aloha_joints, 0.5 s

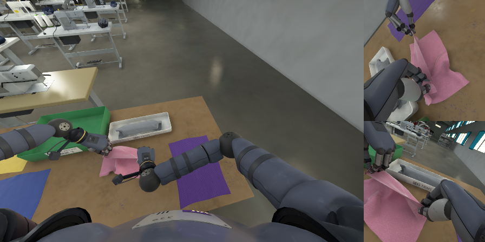R joints 53 -4 -109 101 -4 -84 114, 354 205 91, 19 35 -92, 95 16 26, 0, tips 14 41 125, 19 51 126, 4 48 125, -12 47 122, -28 49 109. L joints 72 82 -102 101 109 -54 -80, 379 404 91, -1 21 -98, -5 98 21, 0, tips 17 -45 122, 20 -59 126, 4 -55 125, -13 -50 122, -28 -52 109. Torso joints 781. Base. Head 0 52. Camera 125 0 685, 61 0 -79, 0 -100 0
[1.251, 1.425, -1.779, 1.765, 1.901, -0.935, -1.401, 0.00, 0.017, -0.045, 0.122, 0.020, -0.059, 0.126, 0.004, -0.055, 0.125, -0.013, -0.050, 0.122, -0.028, -0.052, 0.109, 0.931, -0.077, -1.897, 1.763, -0.069, -1.463, 1.988, 0.00, 0.014, 0.041, 0.125, 0.019, 0.051, 0.126, 0.004, 0.048, 0.125, -0.012, 0.047, 0.122, -0.028, 0.049, 0.109, 0.781, 0.000, 0.000, 0.000, -0.002, 0.909]

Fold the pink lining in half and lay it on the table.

[1.206, 1.469, -1.822, 1.809, 1.819, -0.869, -1.396, 0.00, 0.017, -0.057, 0.117, 0.020, -0.046, 0.121, 0.004, -0.050, 0.123, -0.013, -0.050, 0.122, -0.028, -0.052, 0.109, 0.701, -0.134, -1.878, 1.656, -0.306, -1.530, 1.900, 0.00, 0.017, 0.063, 0.115, 0.019, 0.037, 0.121, 0.005, 0.042, 0.122, -0.012, 0.048, 0.122, -0.028, 0.049, 0.109, 0.781, 0.000, 0.000, 0.001, -0.003, 0.909]
